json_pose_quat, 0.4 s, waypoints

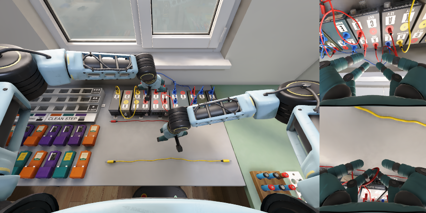R 377 -50 78, 20 5 -98, -24 97 0, 32, tips 19 -24 109, 19 24 109, -19 7 130, -19 -7 130. L 577 27 197, 47 -10 -88, 17 98 -1, 32, tips 19 24 109, 19 -24 109, -19 -16 131, -19 16 131. Base. Head 0 53. Camera 128 0 637, 60 0 -80, 0 -100 0
{"right": {"position": [0.377, -0.050, 0.078], "rotation": [0.104, -0.122, 0.987, 0.014], "gripper": 0.032, "thumb": [0.019, -0.024, 0.109], "index": [0.019, 0.024, 0.109], "middle": [-0.019, 0.007, 0.130], "ring": [-0.019, -0.007, 0.130]}, "left": {"position": [0.577, 0.027, 0.197], "rotation": [0.246, 0.083, 0.965, -0.028], "gripper": 0.032, "thumb": [0.019, 0.024, 0.109], "index": [0.019, -0.024, 0.109], "middle": [-0.019, -0.016, 0.131], "ring": [-0.019, 0.016, 0.131]}, "base": [0.000, 0.000, 0.000], "head": [0.001, 0.925]}

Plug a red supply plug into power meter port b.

{"right": {"position": [0.401, -0.141, 0.165], "rotation": [0.067, -0.123, 0.990, 0.009], "middle": [-0.019, 0.004, 0.129], "ring": [-0.019, -0.004, 0.129]}, "left": {"rotation": [0.247, 0.083, 0.965, -0.027], "middle": [-0.019, -0.015, 0.131], "ring": [-0.019, 0.016, 0.130]}}
